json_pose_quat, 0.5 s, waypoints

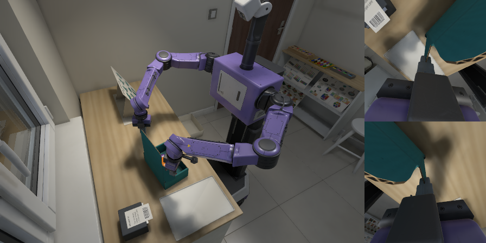R 587 -154 932, 4 6 -100, 86 -52 0, 2. L 569 148 932, 5 -5 -100, -79 -62 0, 2. Base. Camera 812 597 1746, -39 -61 -69, -85 52 2
{"right": {"position": [0.587, -0.154, 0.932], "rotation": [0.016, -0.871, -0.491, -0.033], "gripper": 0.002}, "left": {"position": [0.569, 0.148, 0.932], "rotation": [0.014, 0.899, -0.437, 0.032], "gripper": 0.002}, "base": [0.000, 0.000, 0.000]}

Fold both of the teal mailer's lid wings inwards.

{"right": {"position": [0.571, -0.139, 0.933], "rotation": [0.010, -0.952, -0.303, -0.035], "gripper": 0.000}, "left": {"position": [0.555, 0.131, 0.932], "rotation": [0.008, 0.970, -0.242, 0.034], "gripper": 0.001}}
